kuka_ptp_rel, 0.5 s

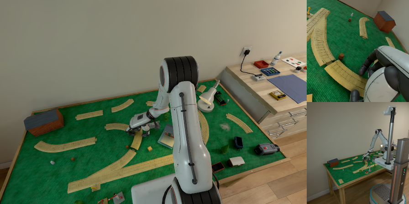R joints 7 44 114 -100 -52 60, 518 100 756, -12 8 -99, 32 95 4, 28, tips 23 32 155, 23 99 157, 9 64 89, -14 61 80, -31 59 72. Torso joints 551. Base. Head -16 47. Camera 19 135 1617, 66 -19 -73, -27 -96 0

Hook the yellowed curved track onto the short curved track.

PTP_REL {A1 2.22, A2 0.20, A3 4.80, A4 11.81, A5 -1.53, A6 -12.52}
GRIP(12.0)
